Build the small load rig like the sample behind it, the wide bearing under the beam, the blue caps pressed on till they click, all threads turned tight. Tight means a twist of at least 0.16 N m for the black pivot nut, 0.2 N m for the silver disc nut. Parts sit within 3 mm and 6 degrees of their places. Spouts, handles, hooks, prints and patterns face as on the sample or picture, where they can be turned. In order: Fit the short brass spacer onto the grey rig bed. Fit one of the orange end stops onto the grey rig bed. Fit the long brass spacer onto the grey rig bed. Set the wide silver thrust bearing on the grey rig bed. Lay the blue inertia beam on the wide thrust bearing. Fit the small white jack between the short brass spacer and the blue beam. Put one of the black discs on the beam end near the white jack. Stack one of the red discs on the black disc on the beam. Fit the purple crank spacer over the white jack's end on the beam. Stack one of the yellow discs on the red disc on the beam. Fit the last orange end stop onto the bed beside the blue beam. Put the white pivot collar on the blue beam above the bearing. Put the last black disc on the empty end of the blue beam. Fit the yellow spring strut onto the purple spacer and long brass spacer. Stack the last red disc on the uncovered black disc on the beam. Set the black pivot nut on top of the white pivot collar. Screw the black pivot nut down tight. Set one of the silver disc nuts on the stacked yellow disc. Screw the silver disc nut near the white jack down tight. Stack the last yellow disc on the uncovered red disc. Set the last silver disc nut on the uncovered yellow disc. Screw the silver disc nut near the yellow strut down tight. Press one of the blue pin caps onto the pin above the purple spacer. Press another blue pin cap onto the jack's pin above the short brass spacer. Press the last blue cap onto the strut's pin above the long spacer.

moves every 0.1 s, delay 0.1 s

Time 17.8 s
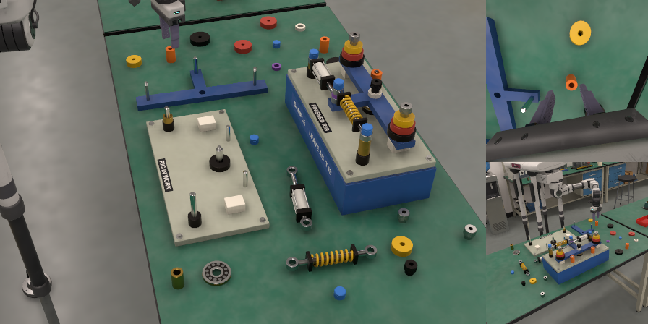C543 R446745637500600500450500587048e361688662

Re498505500
R500502501
hold
hold
hold
R500502500
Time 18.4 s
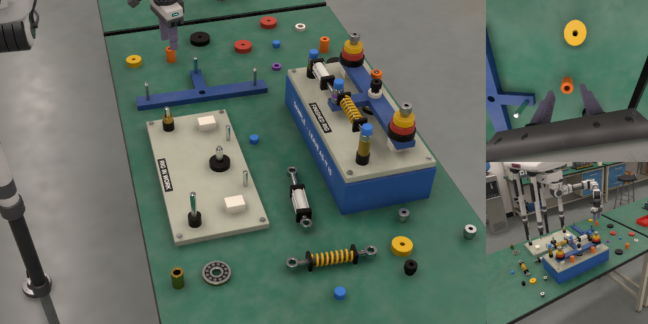C543 R446747638500600500451500587048e359690662

R500506500
R500510500
R500513500500500500490
R500514500
R500514500501500500478
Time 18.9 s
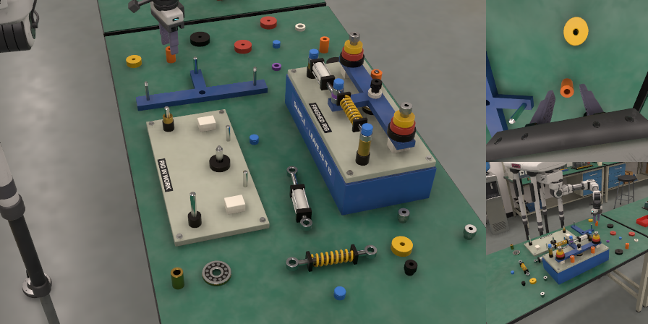C543 R446751638500600500451500587048e359692662

R500510500
R500507500
hold
hold
hold
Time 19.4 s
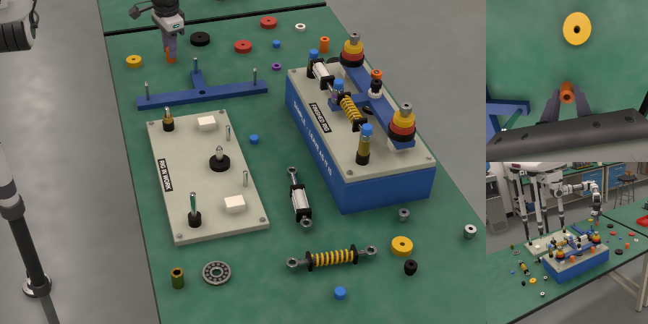C543 R446755638500600501451499587026e360693662

R500500500499500500474
hold
R500500500500500500500
hold
hold
